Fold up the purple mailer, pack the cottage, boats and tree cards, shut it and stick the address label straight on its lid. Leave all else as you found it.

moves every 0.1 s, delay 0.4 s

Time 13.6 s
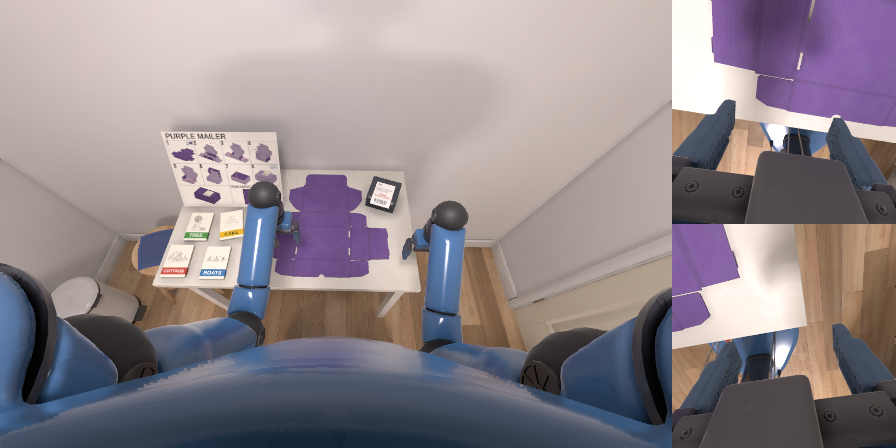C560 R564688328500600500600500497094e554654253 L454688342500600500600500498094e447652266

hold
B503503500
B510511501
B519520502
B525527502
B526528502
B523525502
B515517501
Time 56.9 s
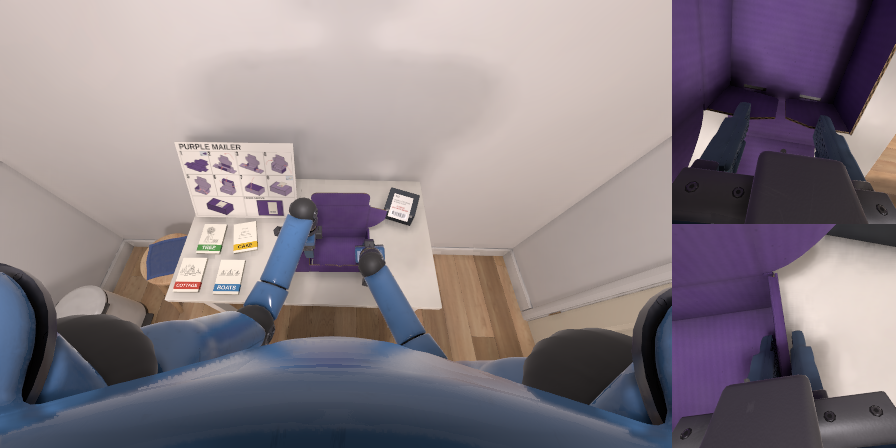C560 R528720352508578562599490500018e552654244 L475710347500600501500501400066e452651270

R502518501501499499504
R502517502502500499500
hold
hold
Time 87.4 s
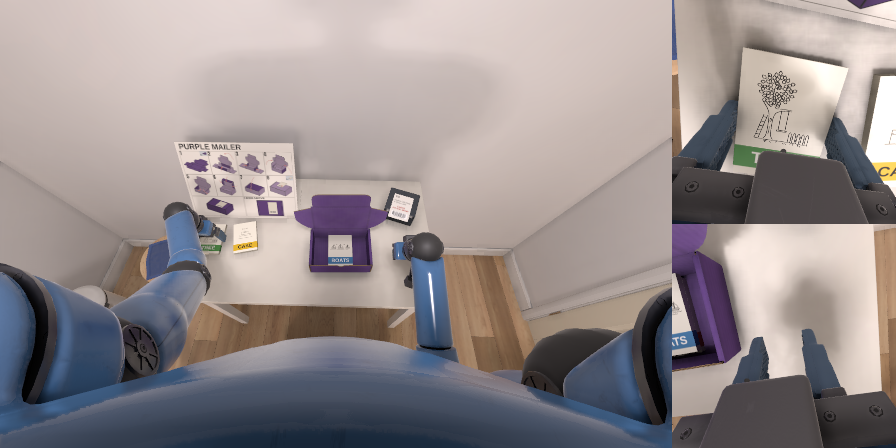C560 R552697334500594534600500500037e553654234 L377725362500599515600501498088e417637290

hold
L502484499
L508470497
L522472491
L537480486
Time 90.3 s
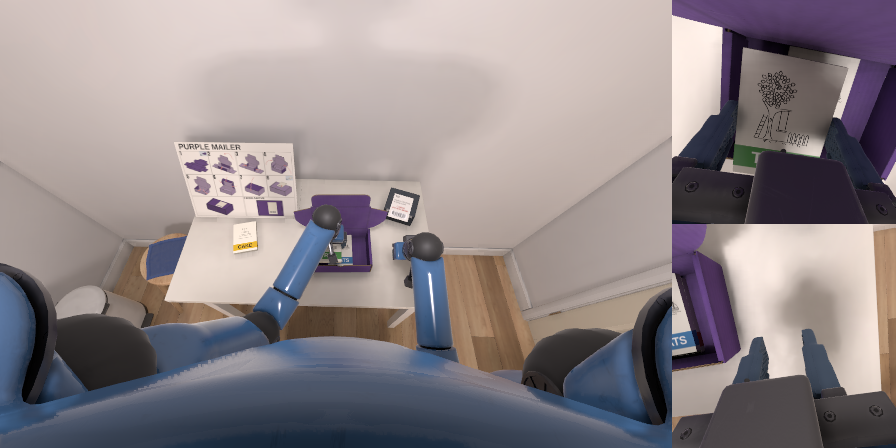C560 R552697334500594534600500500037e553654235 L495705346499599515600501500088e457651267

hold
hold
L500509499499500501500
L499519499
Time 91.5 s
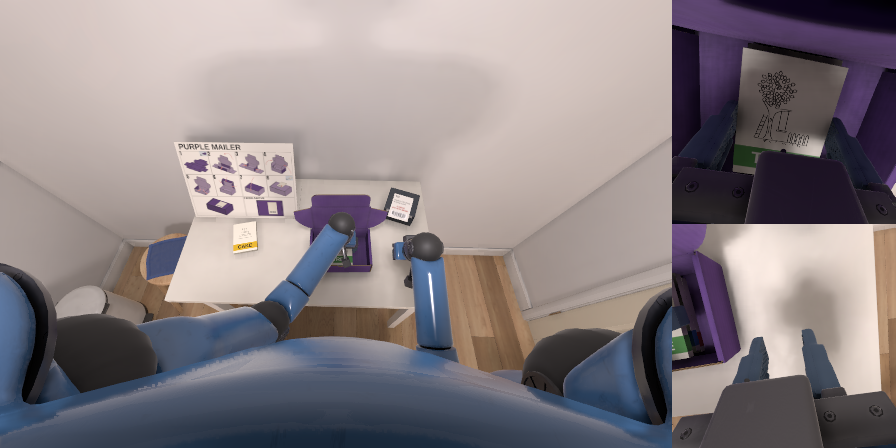C560 R552697334500594534600500500037e553654235 L502718347500599514600500500088e460649271

hold
hold
hold
hold
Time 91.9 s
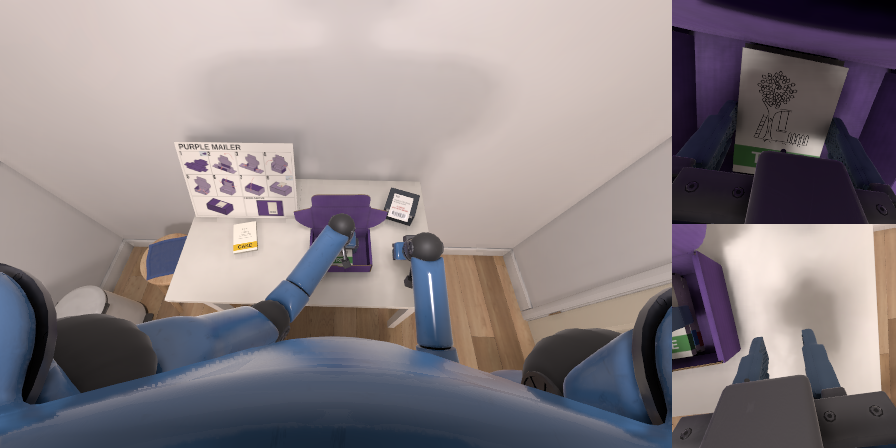C560 R552697334500594534600500500037e552654235 L502719347499599514600501500094e461649272

hold
R498496505501493500500 L500487500503507498500
R497493511502485500500 L500474500505513497500
R496491512502483500500 L499471500506515496500
R496491512503483500500 L498472500506516496460
R496492512503483499500 L494474500506515497460
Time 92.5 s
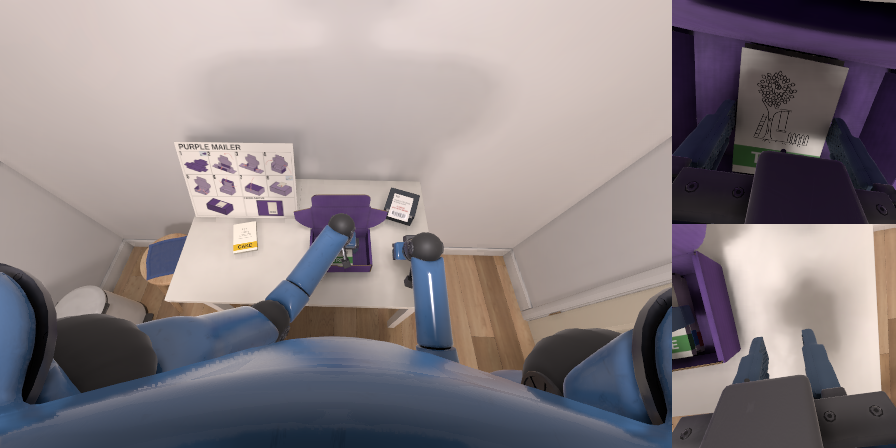C560 R552697334499594534600500502037e552654235 L502718347500599514600500498094e461649272

R496492512503484499500 L489477500507515496460
R496491512503484500500 L484480500506516496500
R496491511502483500500 L480482500506515496460
R496492512502483500500 L478483500506515496466
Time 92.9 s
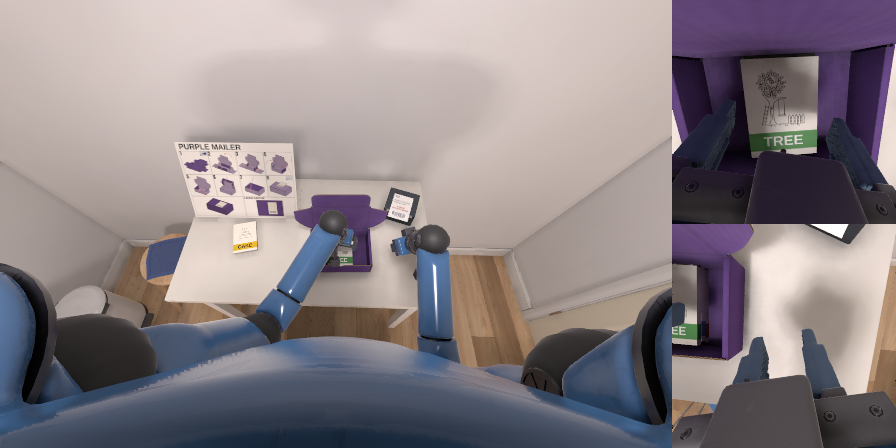C560 R550693340490592537596499528037e552654239 L501705347510597522597496475094e456651266

R496492512503483500500 L477484500506515497500
R496492511503483500500 L478483500507515497500
R496491511503484499500 L478483500507515496500
R496492511503484499500 L478483500506516496500
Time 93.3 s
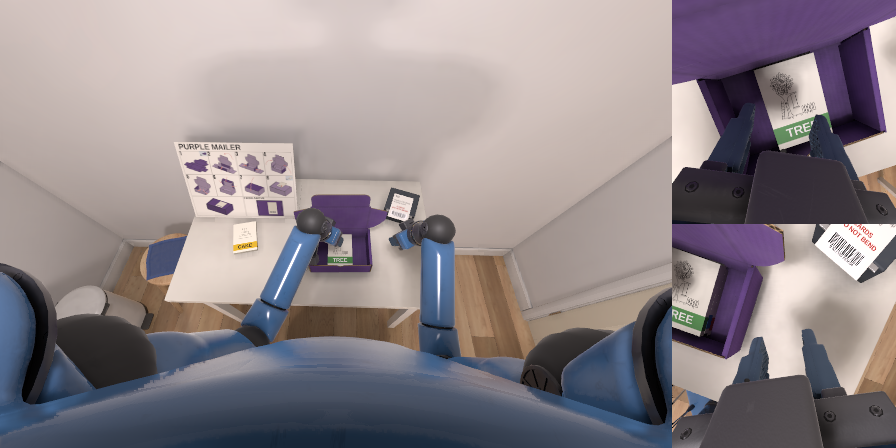C560 R548689345481591537586497551037e553654245 L493696347522593528587493452054e450653259

R496491511503483500500 L478483500506516497500
R496492511502483500500 L478484500506515497500
R496492511502483500500 L479484500506515496500
R497492511502484500500 L481485501506515496500
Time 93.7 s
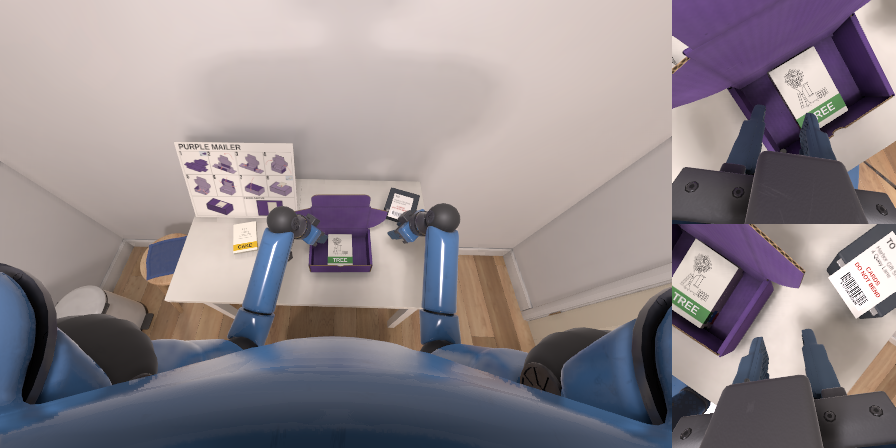C560 R546685350472590535570494572037e553654252 L483689347535589530573495432038e446654253

R497491511503484500500 L482487503506515497500
R496491510503483500500 L483489504506515497500
R496492510503483500500 L484491506506516496500
R497492511503484499500 L484493511506516496500
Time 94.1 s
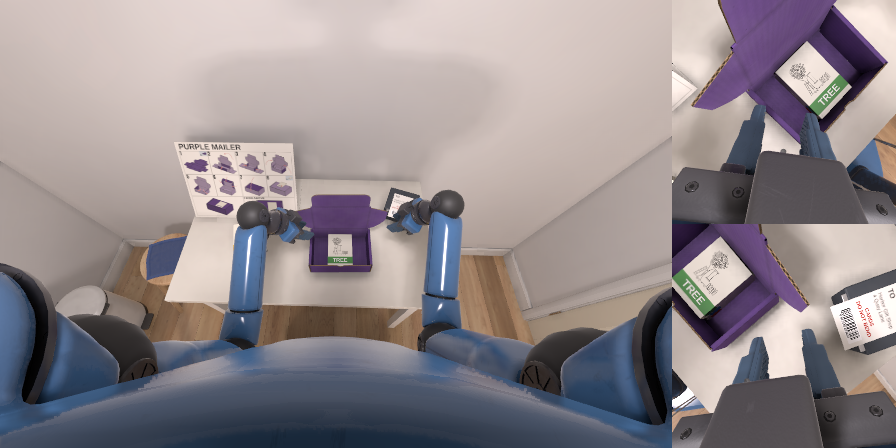C560 R545682355464588529548491587037e555653261 L474681347547584529555498416038e445654253

R497492511502484499500 L483494516506515496500
R496492510502483500500 L485498520506515497500
R496492509503484500500 L489502523506515497500
R499495506502491500500 L491504524506515496500
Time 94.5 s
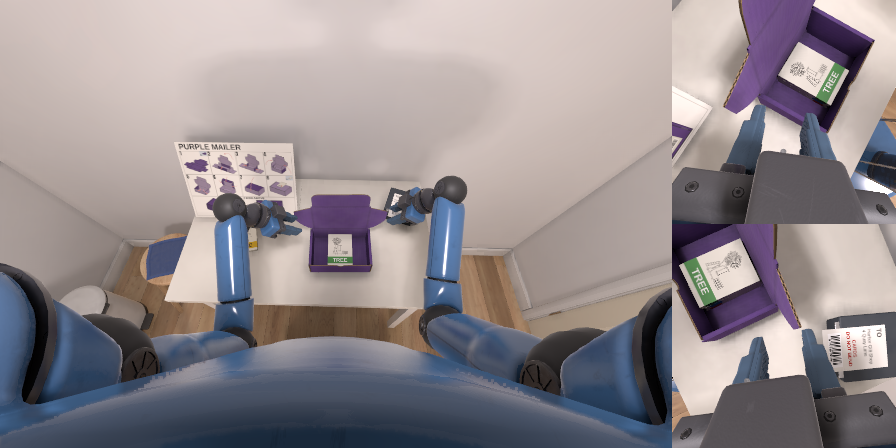C560 R543678360457587523524487596037e556650270 L466677350558578524533504406038e443653258

R500498502500497500500 L492504523506514497500
L495502514504508498500
hold
hold
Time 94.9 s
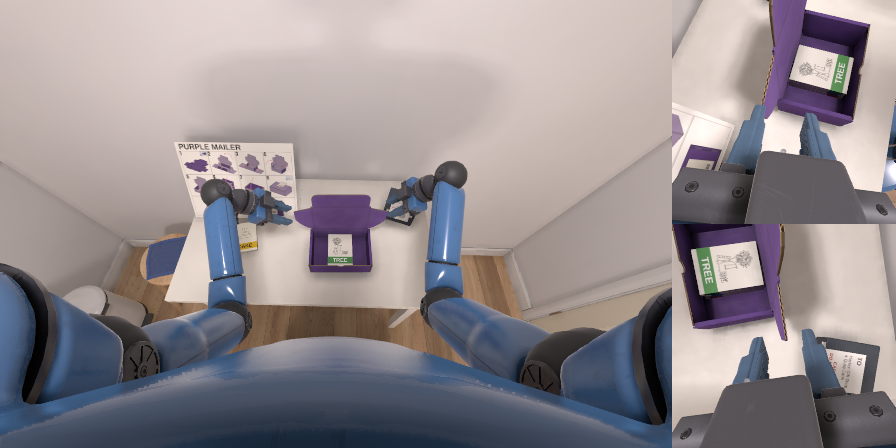C560 R542675364453587515501483599037e558647278 L460676359567572516510512401038e439651271

hold
hold
hold
R492515502498500500500 L512513502498501500500
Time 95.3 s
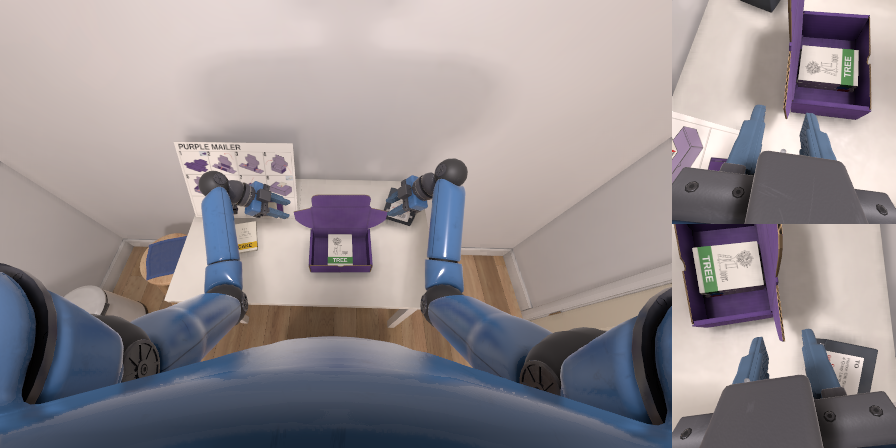C560 R542675364453587514499483599037e558646280 L458677364571570512500517401038e436647280

R485529502495501500486 L523525502495501500484
R484531501492501500500 L525525501492500500500
R486526501492500500470 L521520501492499501469
R492515500493500499500 L513513500493500501500
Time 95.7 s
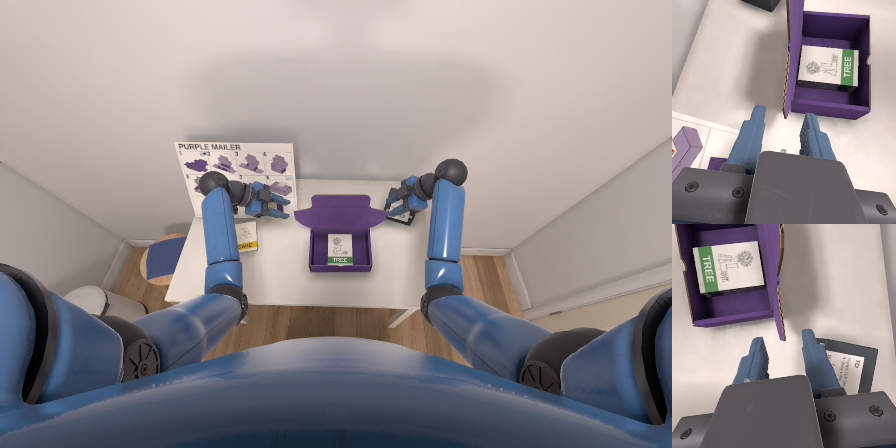C560 R541675365453587514500483599037e558646280 L459678364571570512501517401038e436647280

R497506498494501500500 L505505498493499500500
R499501497496508500500 L501500497496492500500
R499501495498515500500 L501500495499485500500
R498501494500519500500 L501500494500482500500
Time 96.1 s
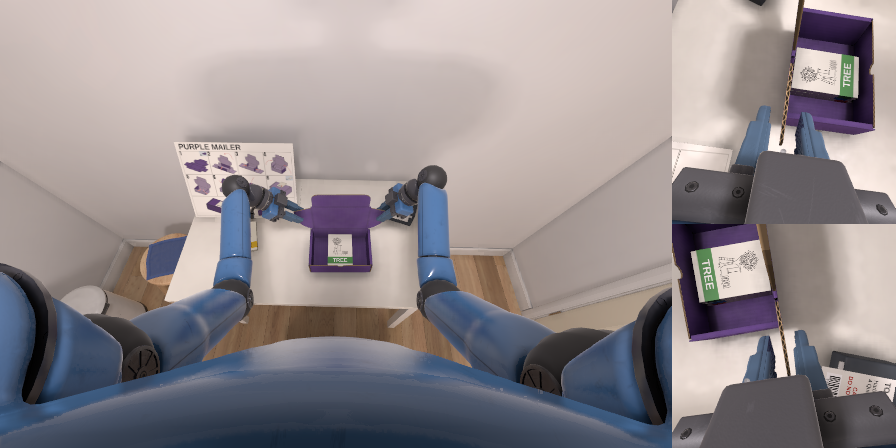C560 R534688365453588504500495600016e556645282 L469688364570571504500505400021e439646283

R498501494501519500500 L502500494500481500500
R498501494500519500500 L502500494501481500500
R497501494500519500500 L503500495501481500500
R497501495500519500500 L503500495500481499500
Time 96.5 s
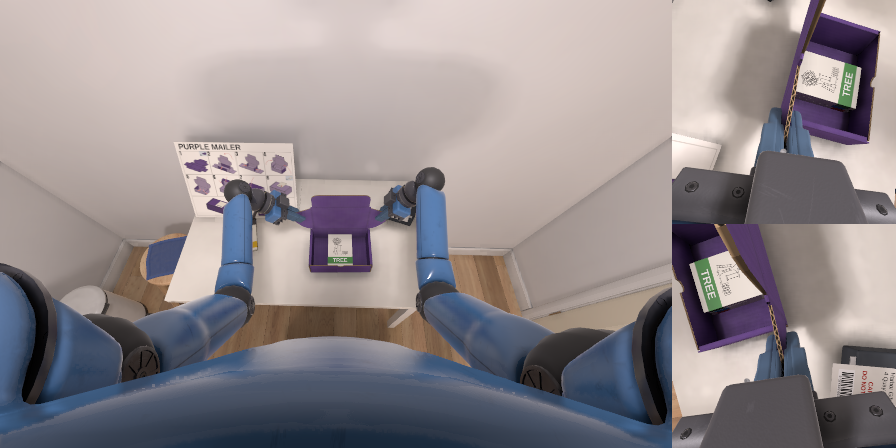C560 R534689364454588507515500599007e555646281 L470689363569571511515500401007e440648279

R497501495500519501500 L504500495500481499500
R496501495500519501500 L504500496500481500500
R496501496500519500500 L504500496500481500500
R496501496500519500500 L505500496500481500500
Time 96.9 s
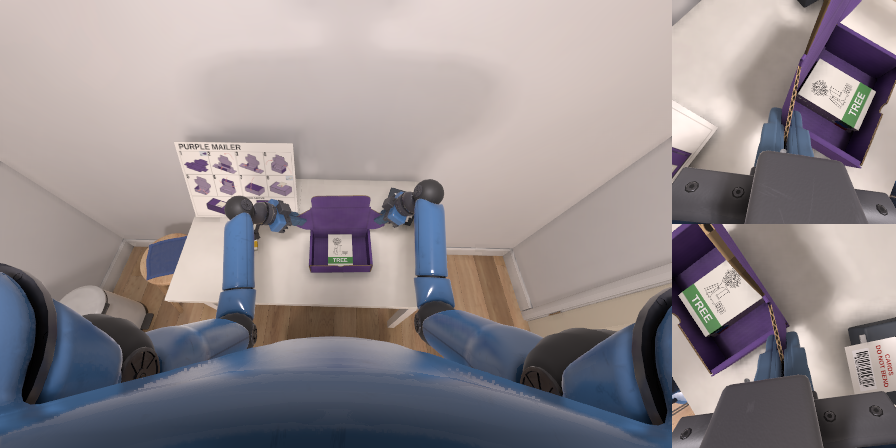C560 R534689361458588521543499590007e554650272 L470689361563571531543501410007e442652266

R495501496500519500500 L505500496500481500500
R495501496500519500500 L505500497500481500500
R495501497500519500500 L505500497500482500500
R495501498500519500500 L505500497501482500500
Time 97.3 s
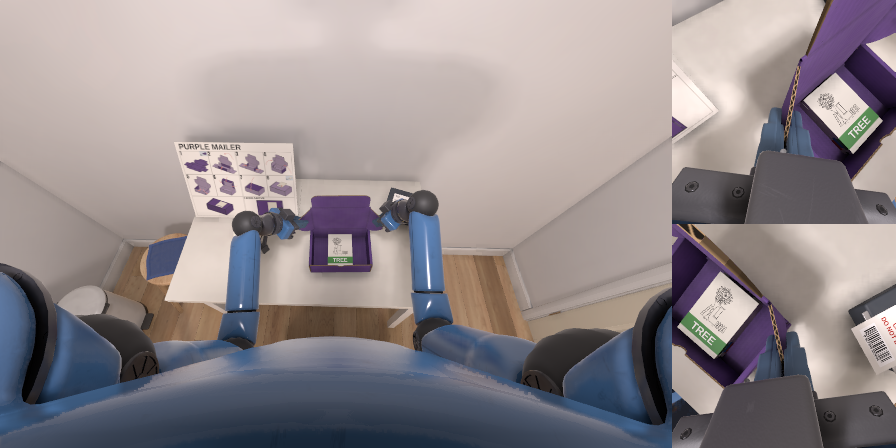C560 R532689360465588532567500574007e553652263 L471689359552571548567500426007e444654253

R495501498500519501500 L505500498501481500500
R494501497500519501500 L506501498501481500500
R495501497501519500500 L506502497501481500500
R495501497502518500500 L506502497502482500500
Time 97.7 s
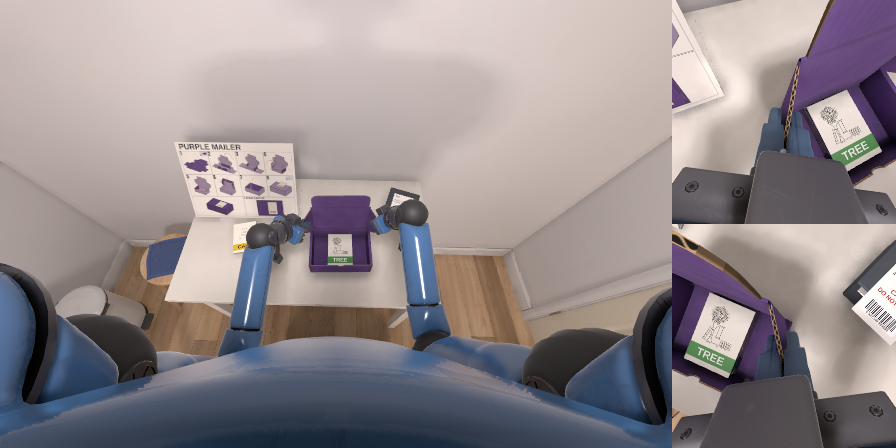C560 R530689358476588541586499552007e551653257 L473689358536571561586500448007e445654244

R494501498502518501500 L506502497502482500500
R494501498502519501500 L506502498502482500500
R495502498503517501500 L505502498503483499500
R497504495508510501500 L503504495509489499500
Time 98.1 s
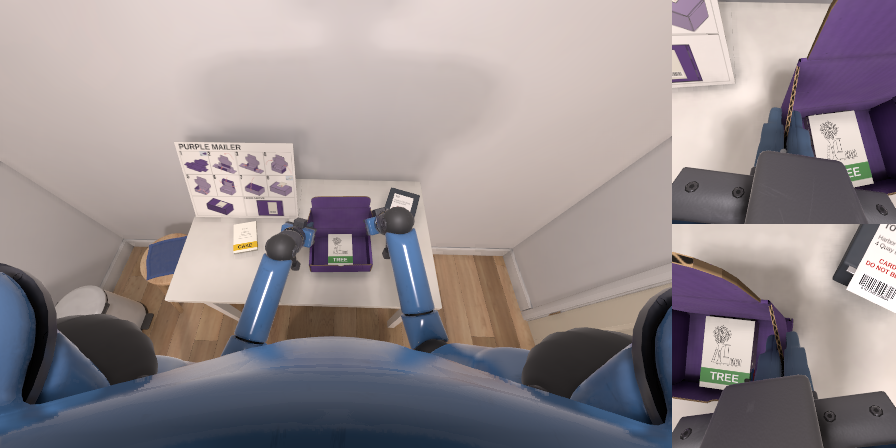C560 R528689357489587547597499524007e551654253 L476689357517569570597501476007e443654239

R499506492514504500500 L501506491514495500500
R500507489516501500500 L500507489516499500500
R500508489516500500500 L500508489516500500500
R500508490516500500500 L500509491516500500500
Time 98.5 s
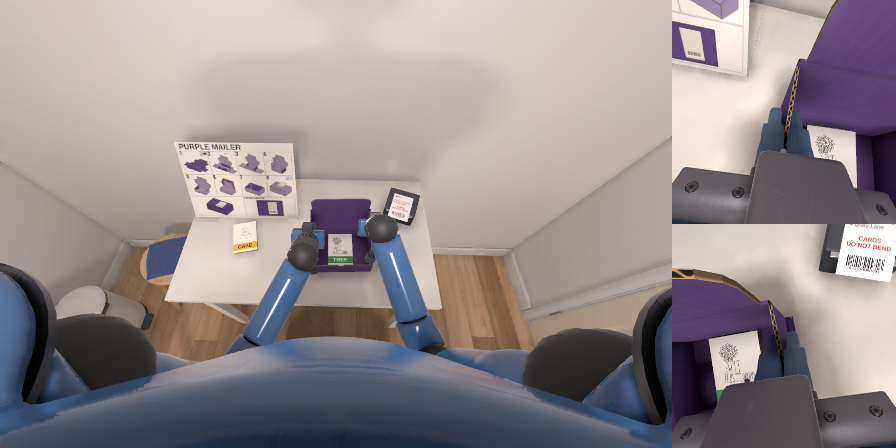C560 R526690355501584554600500498007e550654250 L478690355499565576600500502007e442654240

R500509492516500500500 L500509492516500500500
R500510492517500500500 L500511492516501500500
R500510492517500500500 L500511492516501500500
R500510493516500500500 L500511493516500500500
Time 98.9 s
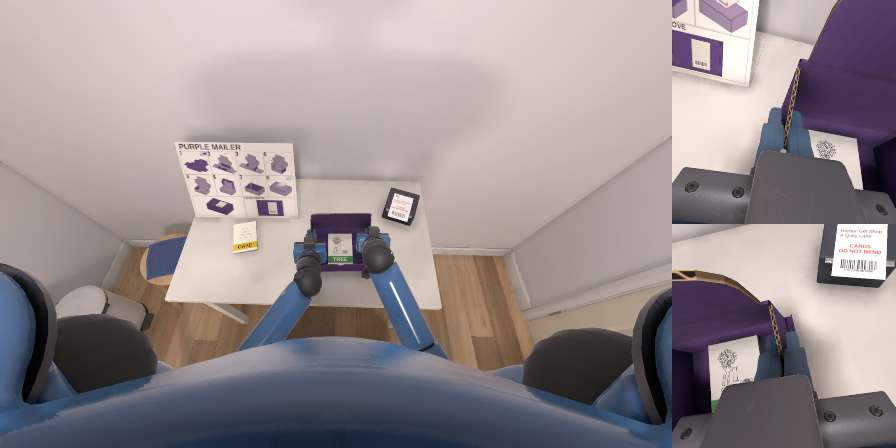C560 R526693351502569573600501496007e555654237 L478692351497544590600499504007e436653234

R500509494514499500500 L500510494515500500500
R499506496509499500500 L501507496509500500500
R499502499 L500503499503500500500
L500501500
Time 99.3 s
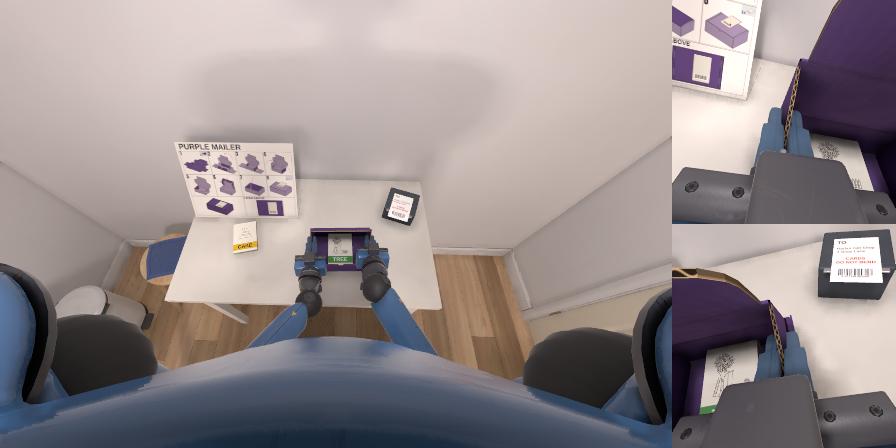C560 R526697347503547588600502496007e561652227 L478697347497520598600499503007e434653232

hold
R499499501499500500513
hold
hold
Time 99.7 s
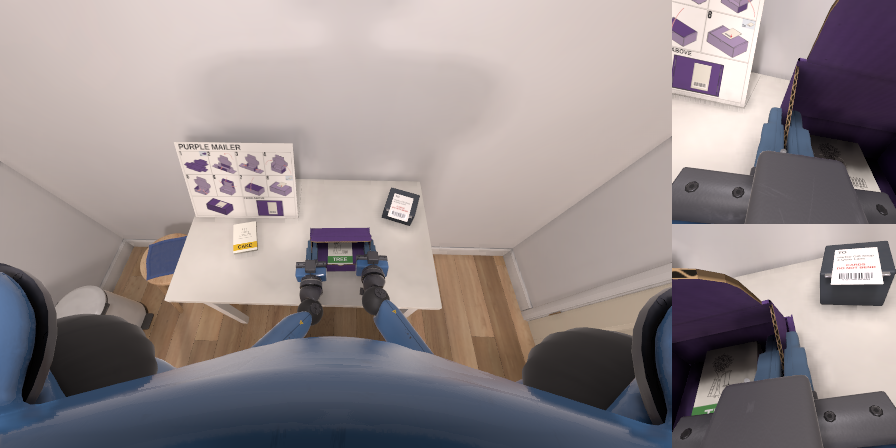C560 R526699346501537593600502498007e563652225 L478699345497508600600498503007e435653234

hold
R500500500
hold
R500499499
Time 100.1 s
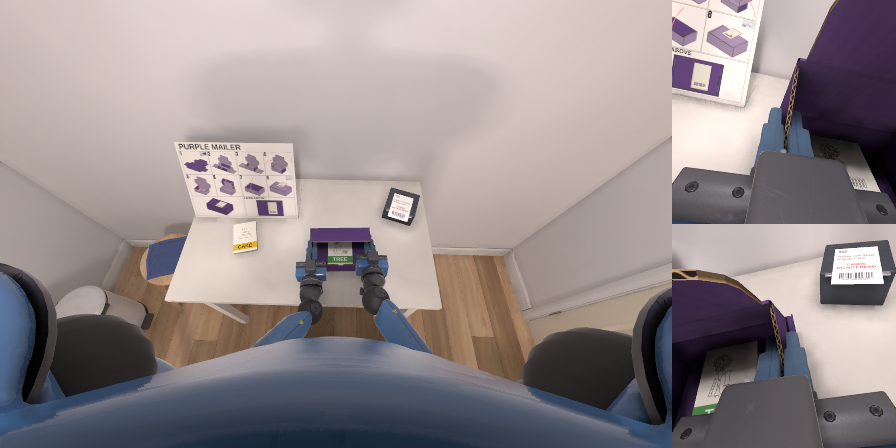C560 R526699346501537593600502498012e563652225 L478699346497508600600498503007e435653235

R500496490
R500491479
R500488470
R501487467
R508487475498496495500
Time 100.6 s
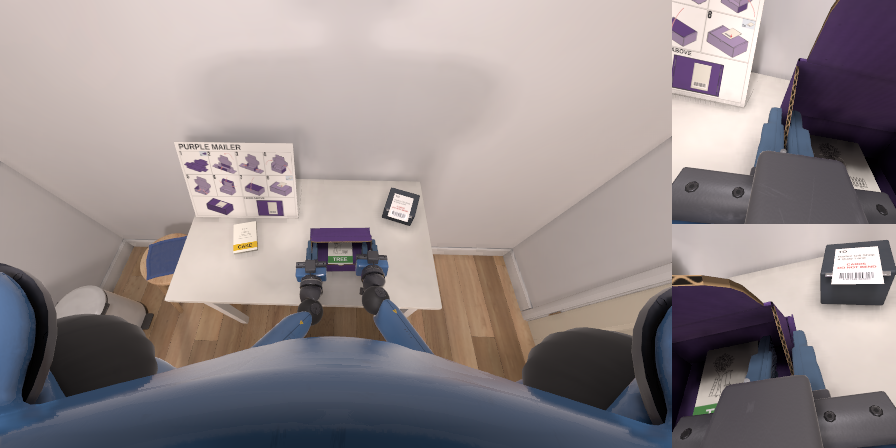C560 R526698345501537593600502498020e563652225 L478699345497508600600498503007e435653235

R515488486495491491500
R518489492494490489500
R518489493495490489500
R516489494495490490500
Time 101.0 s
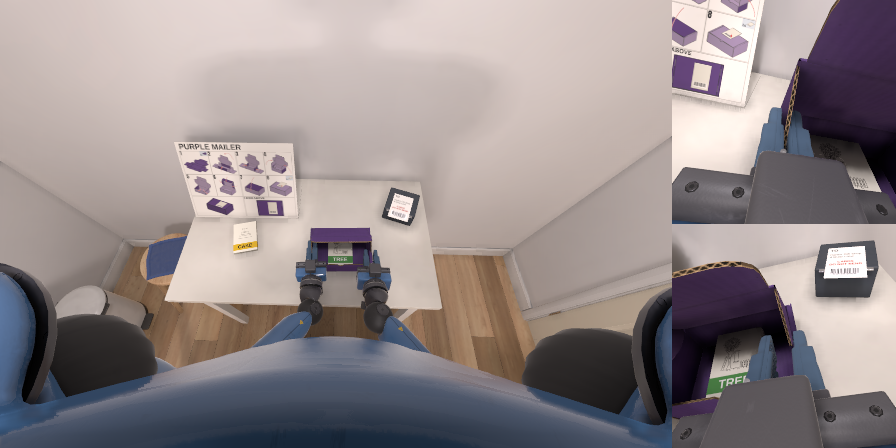C560 R526693332501538592600501499020e572649218 L478699346497508600600498503007e435653235

R515489495495490490500
R513488497496490489540
R508485501495489489540
R503483505494489488540
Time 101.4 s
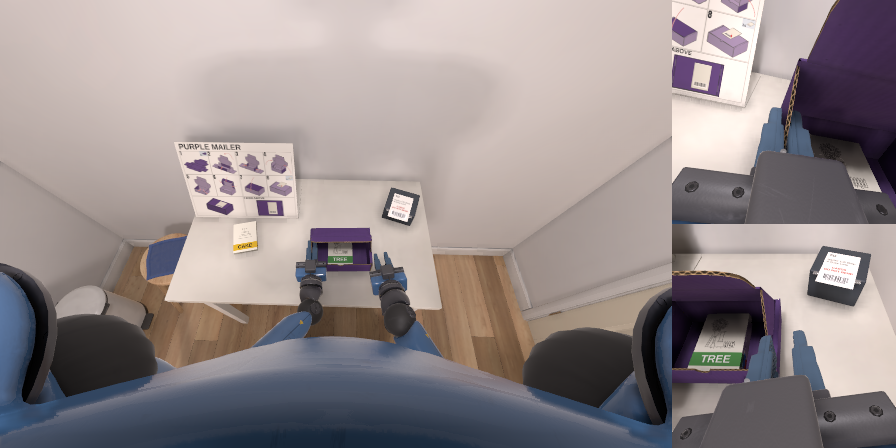C560 R534688328494546588598486514020e571644206 L478699346497508600600499503007e435653235

R497482509494488488540
R494481512494488488534
R494480513494489488500
R495481513494489488500
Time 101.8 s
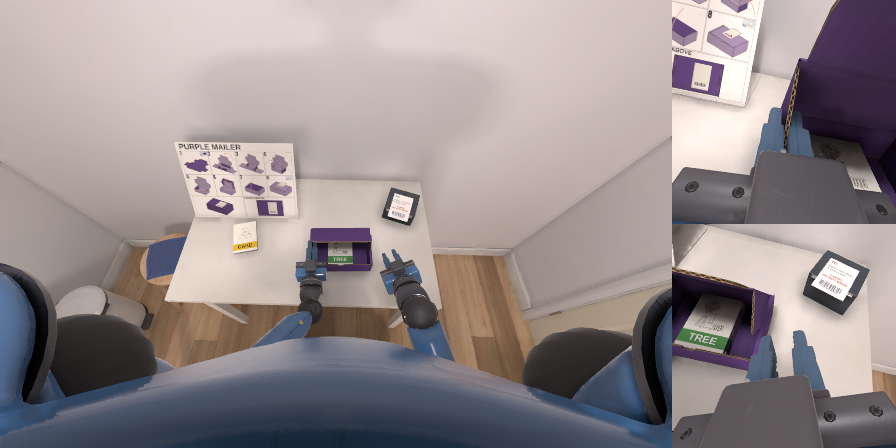C560 R539682328489554583591472531024e562643200 L478699346497508600600499503007e435653235

R495481513494489489500
R494481512494489489500
R492483511494489488500
R490485510494489488500
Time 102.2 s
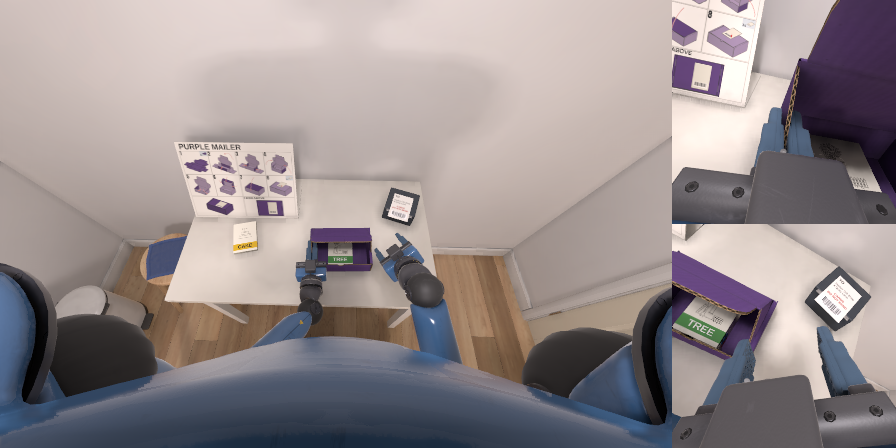C560 R537673332486564575577460549065e558647209 L478699345497508600600499503007e435653234

R488488509494489489500
R486491508494489489500
R483495507494489488500
R481498507494489488500
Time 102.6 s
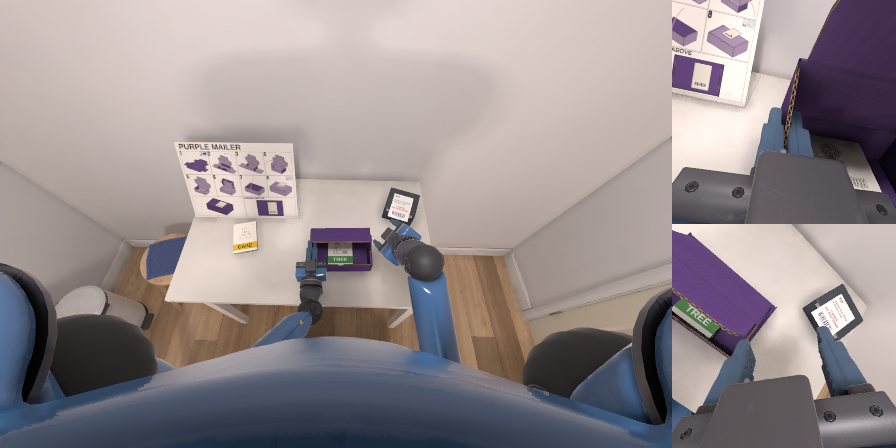C560 R533665338486573567559452565065e556652224 L478699345497508600600499503007e435653234

R478500506494489489500
R476501505494489489500
R476502504494489489500
R476502504494489489500
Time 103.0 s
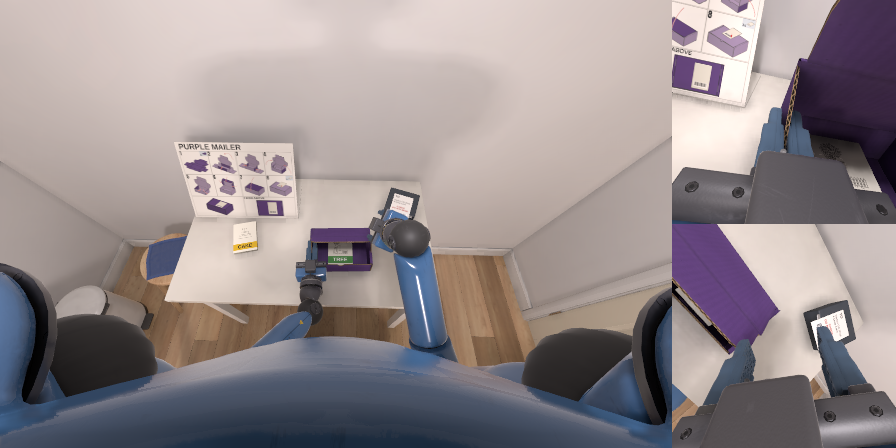C560 R526662341489581557538450578065e553654239 L478699345497508600600499503007e435653234

R477502504494489488500
R478507500494490490500
R480520491493495496500
R485530485493499499497
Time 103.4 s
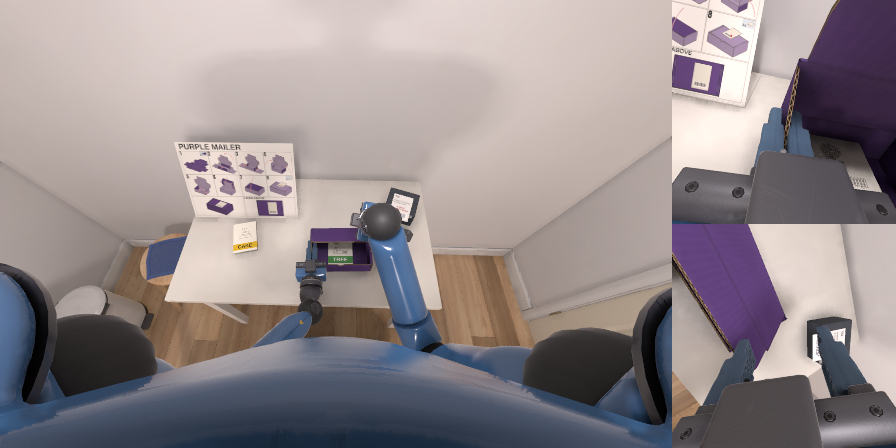C560 R516663343495588548515453587065e548654252 L478699345497508600600499503007e435653234

R493530486492500500500
R499528491492500501493
R500528496493500501500
R500527500493500501495
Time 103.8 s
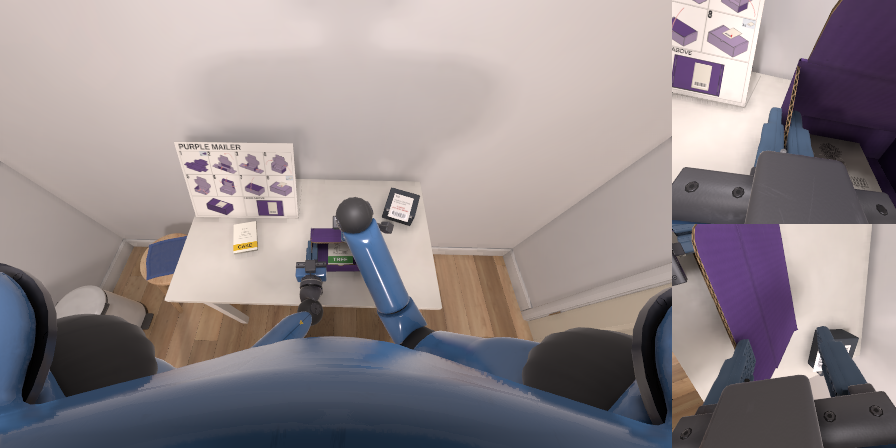C560 R507669341501592539500461592065e543652259 L478699345497508600600499503007e435653234

R500523503491500501500
R500518506493501500500
R500513506502501500500
R500507504506500501500
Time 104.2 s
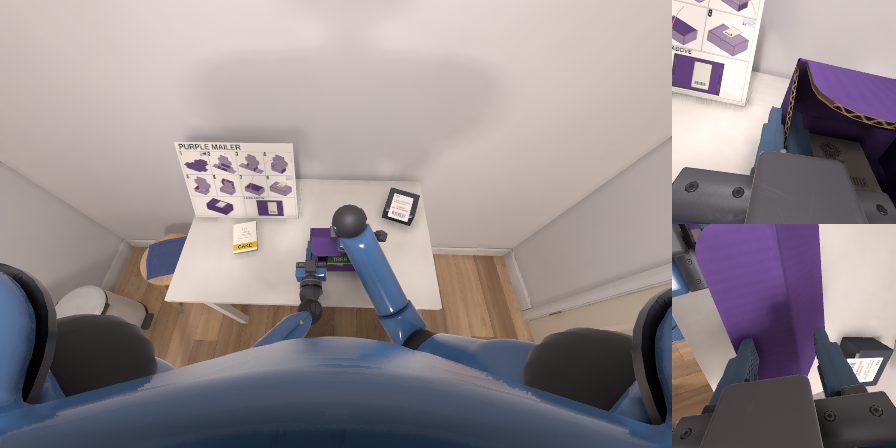C560 R506681338500596527499473596053e544653258 L478699346497508600600498503007e435653235

R501501501500500501500
R501498499494500500500
R501498499491500500500
R500498500492501500500
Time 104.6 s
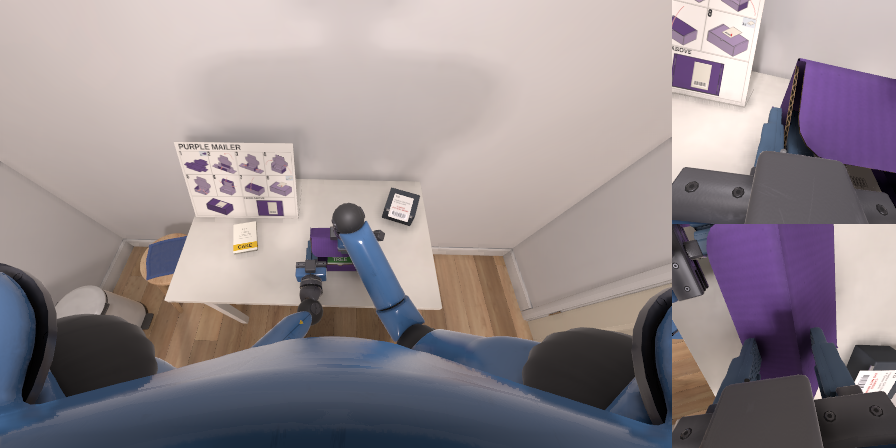C560 R506688339500597522500478597052e543652260 L478699345497509600600498503007e435653234

R500499500496501500500
hold
R501500500
hold
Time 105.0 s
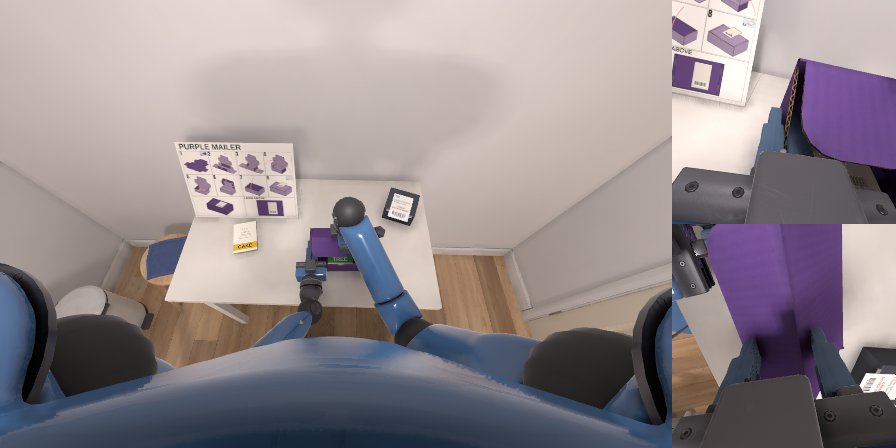C560 R506687339500599513499487599053e542652263 L478699346497509600600498503007e435653235

hold
L500499500500500500513
hold
hold
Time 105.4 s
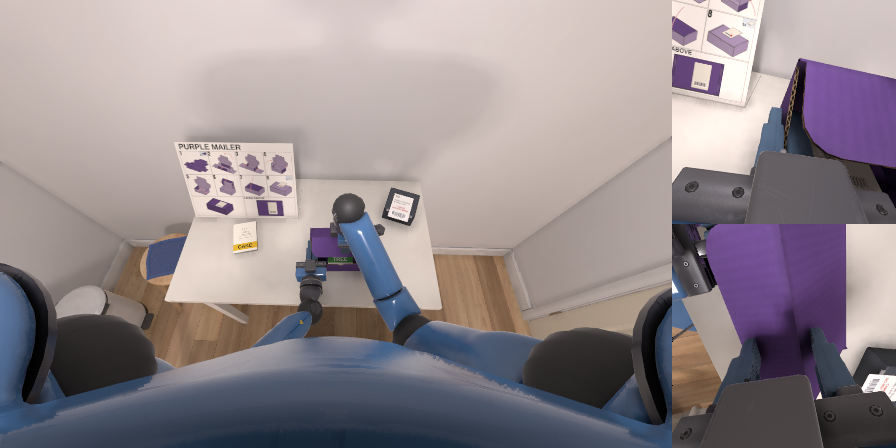C560 R506687339500599511500489599053e541651265 L478699346497509600600499503007e435653235

hold
L500500499
L500500490
L501499479
L501498469
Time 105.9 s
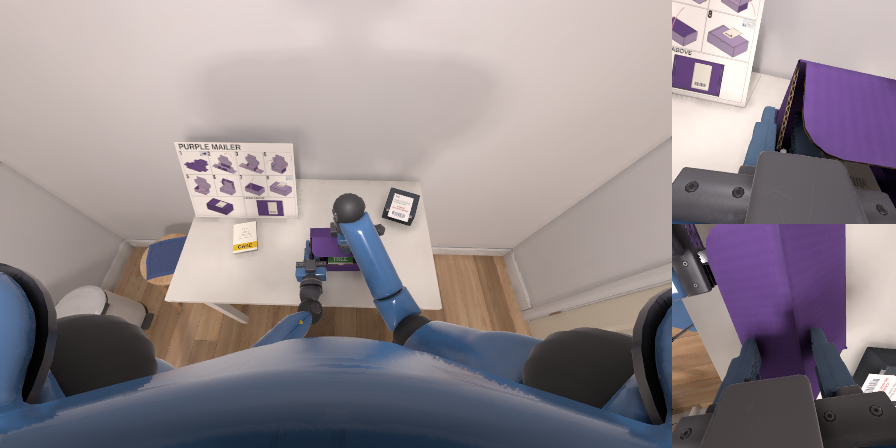C560 R506687339500599511500489599053e541651265 L478699346497509600600499503020e435653234

L500497465
L496499475494501503500
L491501490487501506500
L489502497484502508500
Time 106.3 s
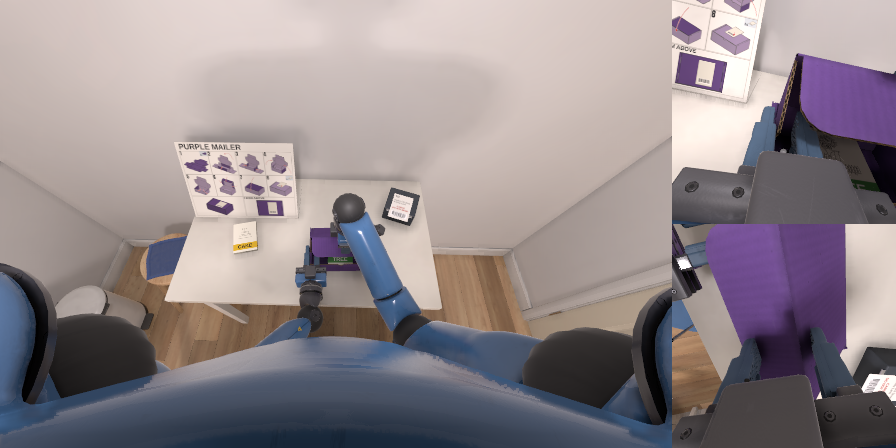C560 R506687339500599511500489599053e541651265 L478698339497509600600498503020e432652233

L489502498484502509500
L488502497484502509500
L488502497484502509500
L488502497483502509500
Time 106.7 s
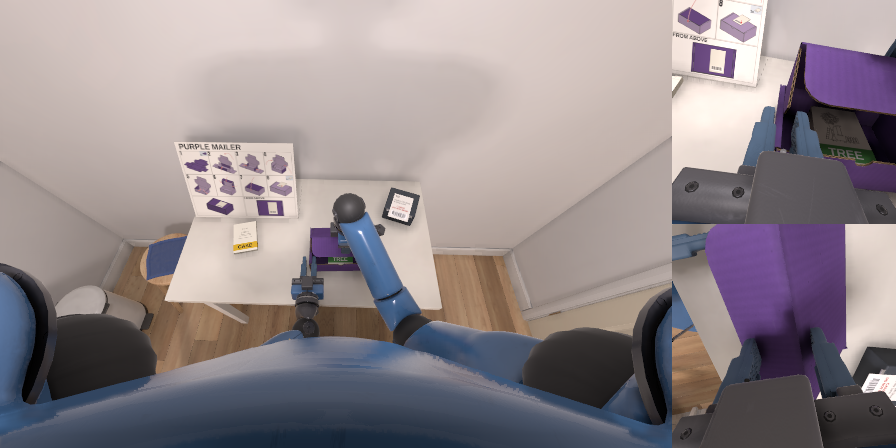C560 R506687339500599511500489599053e541651265 L476698330498521598600505501020e423650228

L489502497484503508500
L489503505488506507500
L488502516494510505500
L487501522497512504540
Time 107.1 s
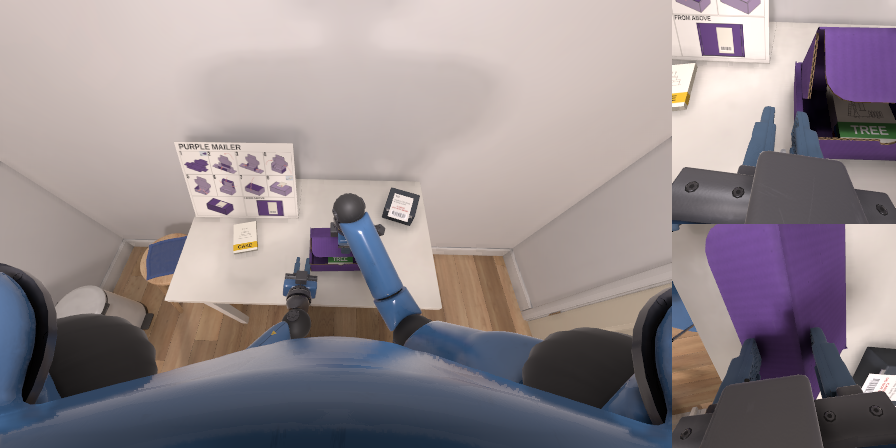C560 R506687339500599511500489599053e541651265 L470699329496545589598518495020e421648221

L488500523498512503540
L491499524498512503540
L493500526498512504540
L497499531498515504534
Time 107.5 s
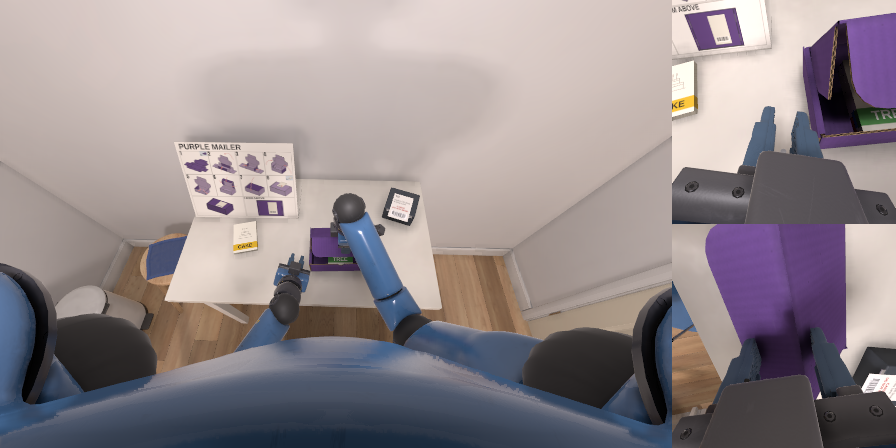C560 R506687339500599511500489599053e541651265 L465700333501557582595525481020e428647216

L500499536497517504500
L503499539497518505500
L505499538497518505500
L509499536497518505500
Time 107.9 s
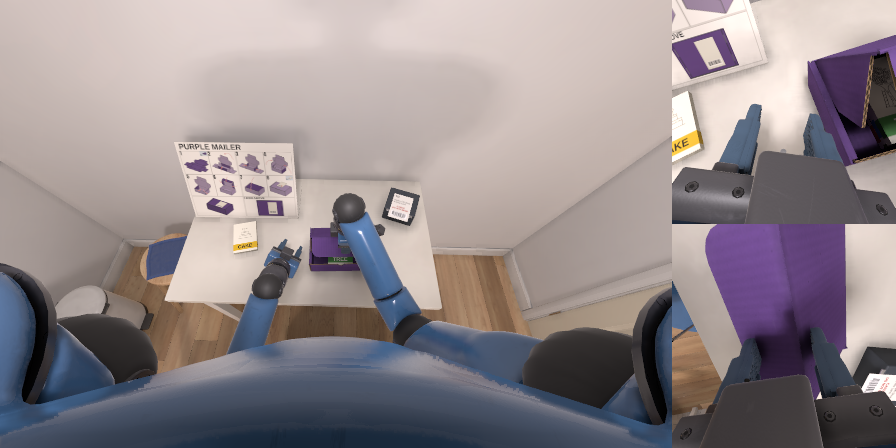C560 R506686339500599511500489599053e541651265 L461700344513560579588529463053e439650219

L514499534497518505500
L518500533497517504500
L522502532497517504500
L525503529497518505500
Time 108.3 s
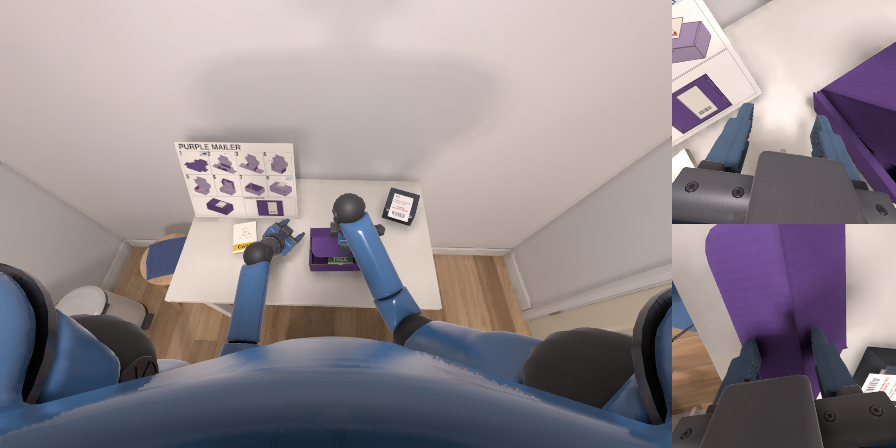C560 R506686339500599511500489599053e541651265 L462699361529565570573532440060e445654238

L527503524497517505500
L530505517497517504500
L533508510497517504500
L536510502497517505500
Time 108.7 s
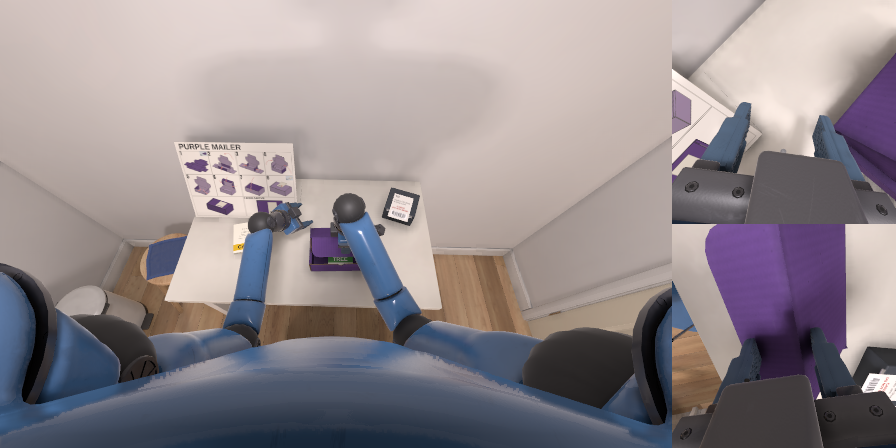C560 R506686339500599511500489599053e541651265 L471700376542570557551534421065e445653260

L537511497497517505500
L538512495497518504500
L536512494498516504500
L522507490499509503500
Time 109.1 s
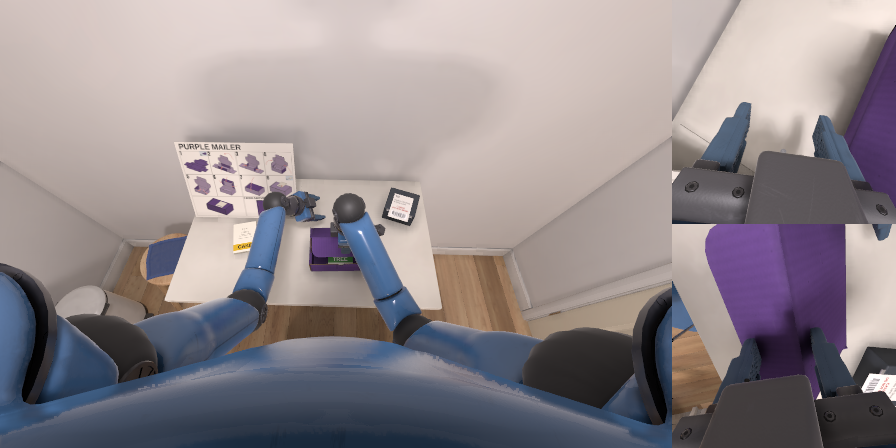C560 R506686339500599511500489599053e541651265 L485703383551576541526532409065e447649278

L507502486499503501500
L500500488
R500501500501500500500 L499500492
R500505503506500500500
